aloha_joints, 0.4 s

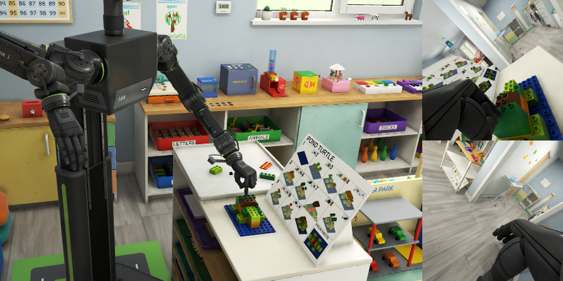R joints 55 139 -60 144 83 -44 46, 276 -442 421, -1 0 -100, 92 -39 0, 81, tips 13 -10 103, 18 89 104, 3 90 105, -11 90 102, -24 88 86. L joints 5 43 -40 101 6 -26 36, 476 184 80, 29 -11 -95, -88 36 -31, 0, tips 17 -37 68, 15 -41 105, 5 -36 62, -8 -33 56, -19 -32 50. Torso joints 837. Base. Camera 1008 -1177 910, -41 82 -40, 88 47 5
[0.085, 0.750, -0.697, 1.761, 0.110, -0.453, 0.632, 0.00, 0.017, -0.037, 0.068, 0.015, -0.041, 0.105, 0.005, -0.036, 0.062, -0.008, -0.033, 0.056, -0.019, -0.032, 0.050, 0.968, 2.427, -1.051, 2.513, 1.441, -0.763, 0.811, 1.00, 0.013, -0.010, 0.103, 0.018, 0.089, 0.104, 0.003, 0.090, 0.105, -0.011, 0.090, 0.102, -0.024, 0.088, 0.086, 0.837, 0.000, 0.000, 0.000]

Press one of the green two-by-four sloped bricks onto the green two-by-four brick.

[0.085, 0.726, -0.702, 1.707, 0.099, -0.415, 0.626, 0.00, 0.017, -0.037, 0.068, 0.014, -0.041, 0.105, 0.005, -0.036, 0.063, -0.008, -0.033, 0.056, -0.019, -0.032, 0.050, 0.964, 2.419, -1.045, 2.510, 1.439, -0.768, 0.817, 1.00, 0.013, -0.010, 0.103, 0.018, 0.089, 0.104, 0.003, 0.090, 0.105, -0.011, 0.090, 0.102, -0.024, 0.088, 0.086, 0.836, 0.000, 0.000, 0.000]
